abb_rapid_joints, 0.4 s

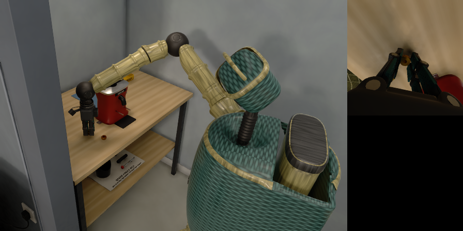R joints 120 33 48 98 114 65 21, 782 -169 38, 0 0 -100, 47 -88 0, 22. Torso joints 469. Base. Camera 58 810 991, 24 -79 -57, -93 -35 10
MoveAbsJ [120.1,33.2,48.1,97.7,113.9,64.9,21.5], vmax, fine, tool0;
g_MoveTo 22.3;
Set_torso [469.2];
Set_base [0.0,0.0,0.0];

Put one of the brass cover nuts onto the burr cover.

MoveAbsJ [123.7,35.7,54.5,96.3,116.0,74.5,-8.8], vmax, fine, tool0;
g_MoveTo 14.5;
